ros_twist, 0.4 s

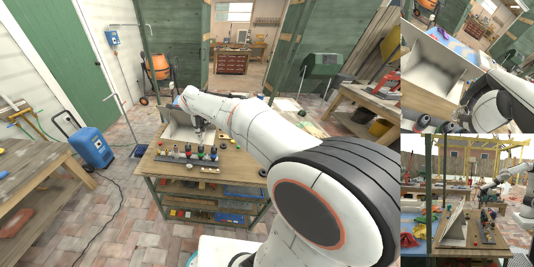R 606 232 248, 4 -1 -100, 97 -23 4, 18, tips 22 46 177, 34 86 178, 9 85 178, -14 60 80, -31 60 72. Base. Head 6 40. Camera 26 167 711, 76 9 -64, 11 -99 0

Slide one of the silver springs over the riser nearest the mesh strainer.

twist: {linear: {x: -0.037, y: 0.158, z: -0.010}, angular: {x: 0.00, y: 0.00, z: 0.01}}
gripper: {position: 0.003}
thumb: {thumb_x: 0.000, thumb_y: 0.000, thumb_z: 0.000}
index: {index_x: 0.000, index_y: 0.000, index_z: 0.000}
middle: {middle_x: 0.000, middle_y: 0.000, middle_z: 0.000}
ring: {ring_x: 0.000, ring_y: 0.000, ring_z: 0.000}
little: {little_x: 0.000, little_y: 0.000, little_z: 0.000}
cmd_vel: {linear: {x: 0.000, y: 0.000}, angular: {z: 0.000}}
head: {pan: 0.00, tilt: 0.00}
